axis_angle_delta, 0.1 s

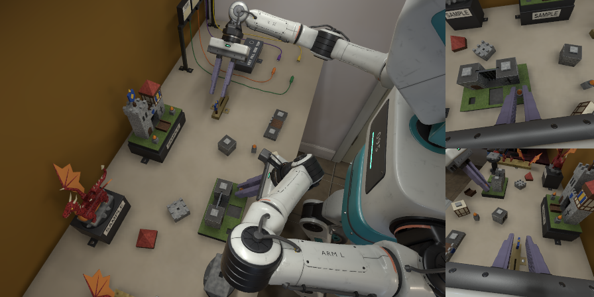R 591 -225 951, 4 72 -70, 100 -4 1, 29. L 418 65 878, 58 2 -82, 2 -100 0, 15. Base. Camera 349 446 1715, 17 -51 -84, -95 -31 0

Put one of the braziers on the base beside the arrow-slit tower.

right position: 0.0 0.0 -0.1; rotation: -0.14 0.99 -0.03 0.1
left position: 0.0 0.0 -0.3; rotation: -0.03 1.00 -0.08 0.5; gripper: 0.0
base: 0.0 0.0 0.0
